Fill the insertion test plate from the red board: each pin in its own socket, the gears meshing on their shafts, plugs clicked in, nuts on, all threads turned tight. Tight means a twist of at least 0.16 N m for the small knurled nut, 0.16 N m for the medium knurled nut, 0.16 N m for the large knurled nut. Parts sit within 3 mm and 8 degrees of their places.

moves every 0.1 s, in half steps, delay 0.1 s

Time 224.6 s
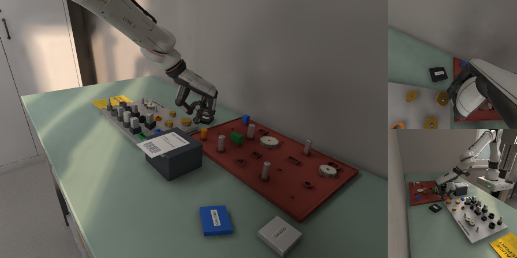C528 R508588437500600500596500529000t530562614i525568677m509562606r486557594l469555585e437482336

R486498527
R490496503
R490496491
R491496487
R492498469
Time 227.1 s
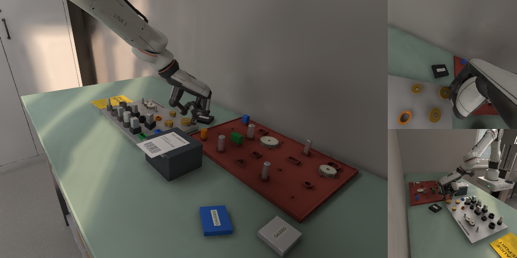C528 R503588431500600501596499529000t530562614i524573678m509562606r486557594l469555585e434478333

R525498491i501493498
R534500502i500496499
R534498504i500498499
R520496501
R506496498
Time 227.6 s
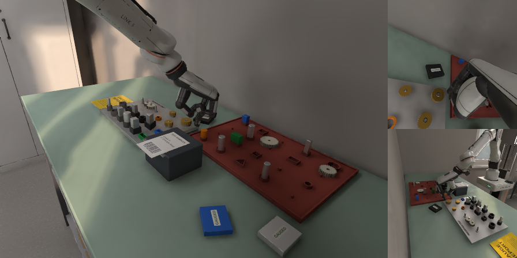C528 R510588431500600500596500529000t530562614i525565676m509562606r486557594l469555585e437480334

hold
hold
R493498520
R485498543
R481500555
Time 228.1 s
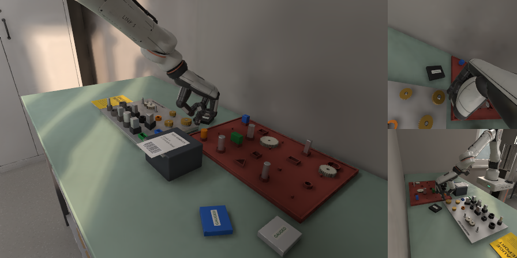C528 R509588436500600500596500529000t530562614i525565676m509562606r486557594l469555585e437482336

R483498547
R486498525
R492496500
R497496488
R497496484
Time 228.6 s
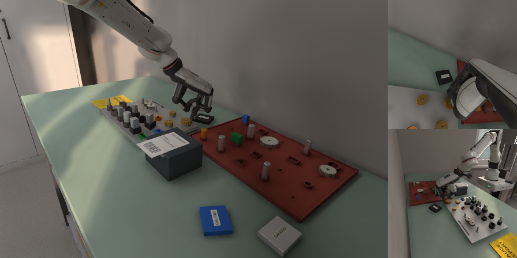C528 R506588442500600500596500529000t530562614i525565676m509562606r486557594l469555585e436485340

R494500470
R493498453
R491498443i500503501
R491500445
R504498470
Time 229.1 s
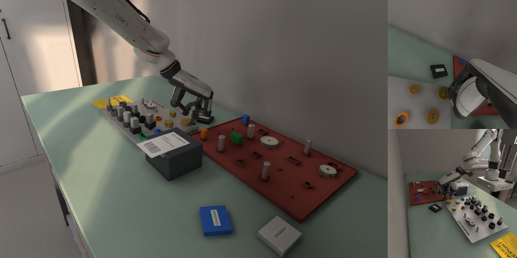C528 R505588432500600501596499529000t530562614i524569677m509562606r486557594l469555585e435479334

R521498491i500501500
R530500504
R528498508i499502501
R509496525i499502501
R490498541
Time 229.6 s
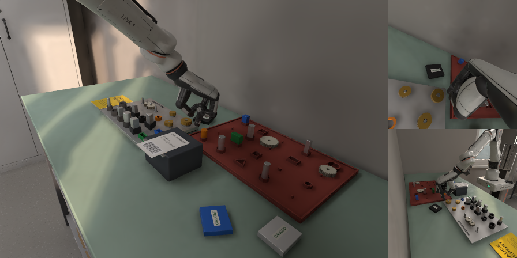C528 R510588433500600500596500529000t530562614i524568677m509562606r486557594l469555585e437481335

R481498553
R483498547
R489498523
R494498500i500502501
R497496488
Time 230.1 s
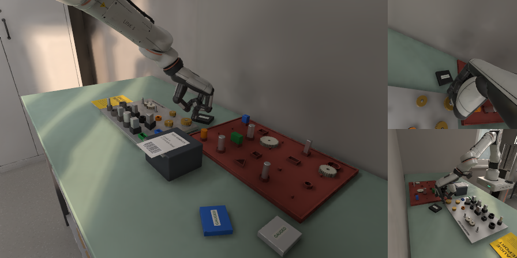C528 R506588442500600500596500529000t530562614i525567676m509562606r486557594l469555585e436486340

R495496484
R494498470
R493498453
R493496446i500498499
R493498447i500497499
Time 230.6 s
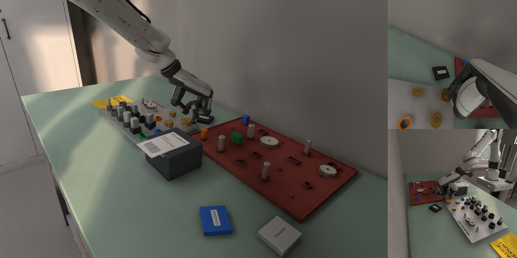C528 R505588433501600501596499529000t530562614i524571678m509562606r486557594l469555585e435479334

R506498470i500497499
R520498493i500499500
R530498506
R528498506
R516496501
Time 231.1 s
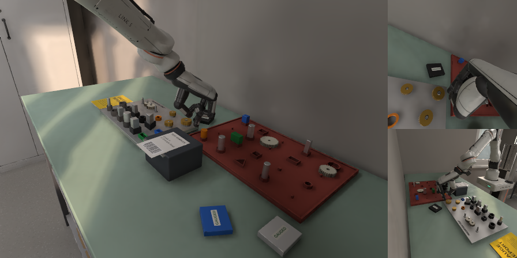C528 R509588431500600500596500529000t530562614i524568677m509562606r486557594l469555585e437479333

hold
hold
R500482498
R500470498
R500462498
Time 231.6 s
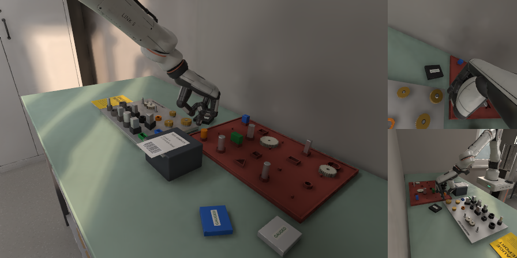C528 R510585431500600500596500529000t530562614i524568677m509562606r486557594l469555585e437479333

R498468498
R500480498
hold
hold
hold
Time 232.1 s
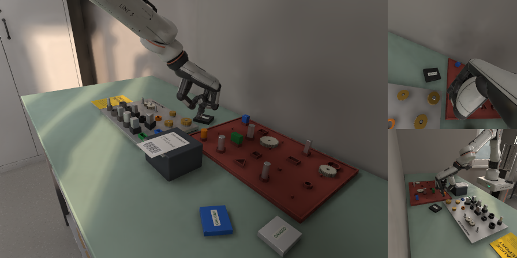C528 R510581431500600500596500529000t530562614i524568677m509562606r486557594l469555585e436478332

Ri500501500
Rt500501511i499512504m500500506
Rt497489541i500536507m499504529
Rt494455559i503561504m498535559
Rt493430545i506562497m500567559l501500500
Rt496441517i508539494m502577535
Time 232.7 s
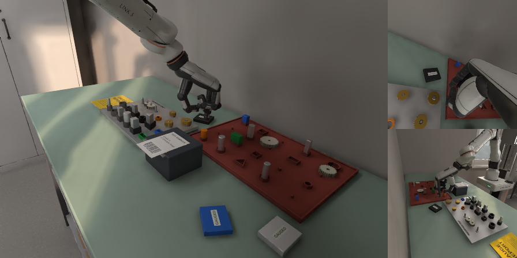C528 R510581431500600500596500529020t526548659i525607683m507570643r486557594l469555585e436478332

R498496498t498467498i507518495m502543511
Rt499487497i504508498m501522500
hold
hold
R496488500t500503501i500496501m500497500
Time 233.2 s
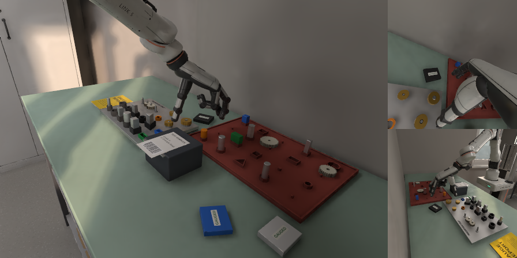C528 R510581431500600500596500529136t521484675i534648677m509648678r486557594l469555585e436478332

R490478501500498500500t500509501i500490501m500490500
R488480503500486500500t500514501i500487500m500488500
R492492504500476500500t500513500i500489499m500488500
R496498500500472500500t500511500i500489500m500488500
R496498500502468500500t500512500i500488500m500488500
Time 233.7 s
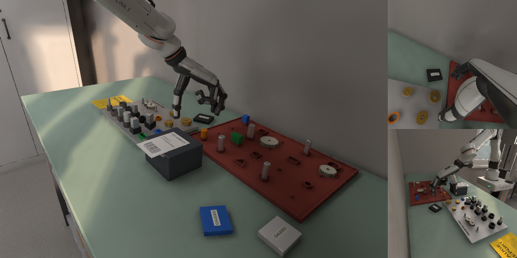C528 R508578432501600500592500540111t521500677i533632678m509633678r486557594l469555585e435475329

R494498498502468500500t500514500i500487500m500488500
R496498498502470502500t500512500i500488500m500488500
R496498500502470502500t500511500i500488500m500488500
R496498500502470500500t500510500i500488500m500488500
R496498500502472500500t500509500i500488500m500488500
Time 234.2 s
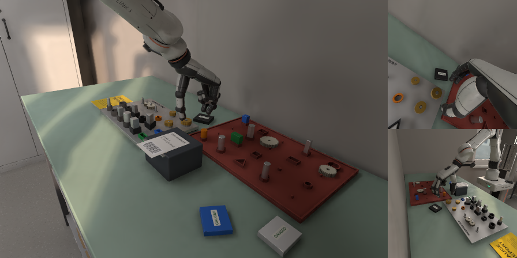C528 R506579433501600499576500565071t521520677i533611678m509613678r486557594l469555585e437473326

R496498500502474502500t500509500i500490500m500488500
R496498498502476502500t500509500i500495500m500495500
R498498498502476500500t500498500i501500500m501500500
R496500500502476500500t500502500i500497500m500497500r500501499l501500499
R494500500502476502500i500499500m500498500r500501500l501500500
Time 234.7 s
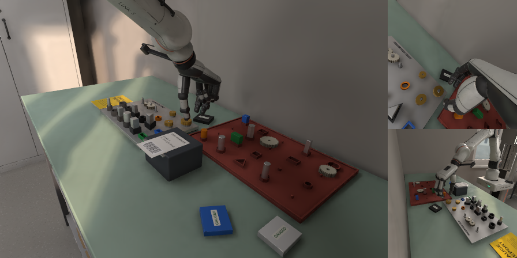C528 R506579433501600500559500580050t521530677i534600678m509602678r486557594l469555585e439473324

R494500500500476502500t500505500m500498500
R496500500500476502500i500499500m500498500l500500499
R494502502502476502500i500501500m500499500l500501500
R494502500502476502500t500501500m500501500
R494500500502472502500i500501500m500501500
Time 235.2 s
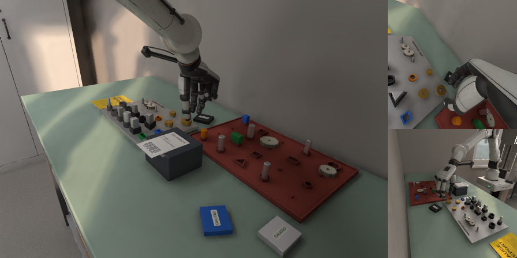C528 R504580434501600500539500592044t521533677i534598678m509598678r486557594l470555584e441474324

R494500500502470502500
R494502502500470502500l500499500
R492502502500470502500
R494502500502468502500
R494500500502468502500
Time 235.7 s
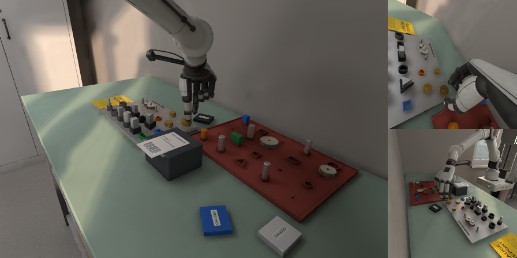C528 R502580435501600499512501599045t521533677i534600678m509599678r486557594l470555585e445478326

R496500500502470502500
R496500500500470502500
R496502498500470502500
R496502498500470502500
R492504500500478500500
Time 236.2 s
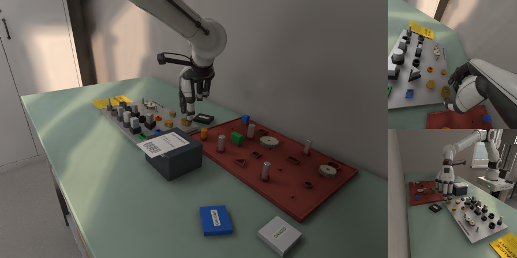C528 R501581436501600500479500598045t521533677i534600678m509599678r486557594l469555585e451484330

R490508501500488500500
R492504502500494502500
hold
hold
R500510496
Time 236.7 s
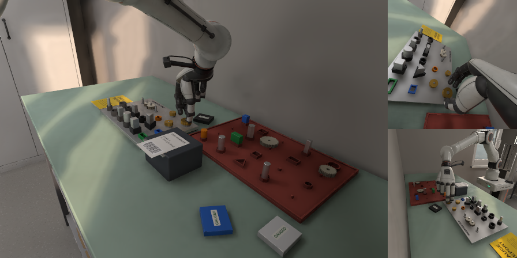C528 R499583437500600500470500595045t521533677i534600678m509599678r486557594l469555585e452486331

R502520498
R502526498500502500500
R500520498
hold
R500502498
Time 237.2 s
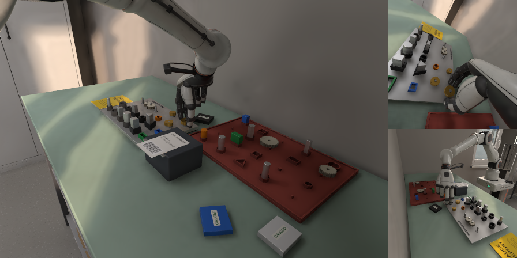C528 R500588437500600500471500596045t521533677i534600678m509599678r486557594l470555585e453488332

hold
hold
Rt500503500i500497500m500497500
Rt500505500i500495500m500495500
Rt500505500i500495500m500495500
Rt500505500i500495500m500495500
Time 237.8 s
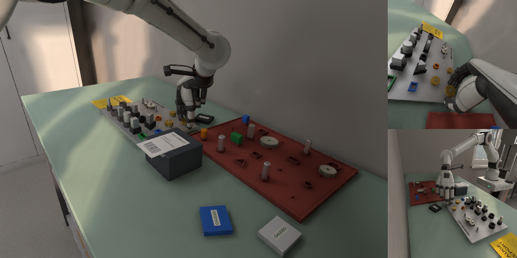C528 R500588437500600500471500596037t522537677i534596678m509595678r486557594l470555585e453488332

Rt500504500i500499500m500495500
Rt500504500m500500499
Rt500504499i499497499m500498499
Rt501512496i499492498m500493497r500500496l501501497
Rt501520494i499488497m499488496l501501496
Rt502522494i498487497m499488496r500500496l501501496
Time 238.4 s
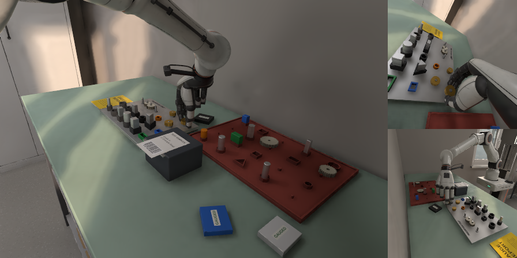C528 R500588437500600500471500596030t522542676i534593678m509593678r486557592l470556583e453488332

Ri498488497r500500496l501501496
Rr500500496
Rr499501496l500501497
Rr499501496l500501497
hold
